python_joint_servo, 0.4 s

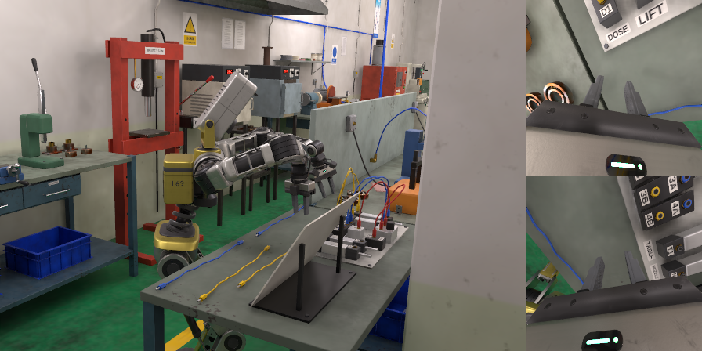R joints 122 31 -116 114 106 -68 31, 400 -89 102, 11 5 -99, 70 -71 4, 38. L joints 102 37 -101 86 86 -73 -23, 573 175 103, 34 -3 -94, -90 -29 -32, 38. Torso joints 355. Base. Camera 10 -1972 672, 12 97 -22, 99 -12 4
right.servo_j([2.122, 0.537, -2.027, 1.988, 1.856, -1.181, 0.538])
right.gripper.move(0.038)
left.servo_j([1.786, 0.638, -1.759, 1.501, 1.502, -1.271, -0.393])
left.gripper.move(0.038)
torso.move(0.355)
base.move(0.000, 0.000, 0.000)

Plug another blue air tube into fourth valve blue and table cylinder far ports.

right.servo_j([2.120, 0.410, -2.029, 1.953, 2.006, -1.324, 0.534])
left.servo_j([1.831, 0.641, -1.829, 1.574, 1.443, -1.401, -0.544])
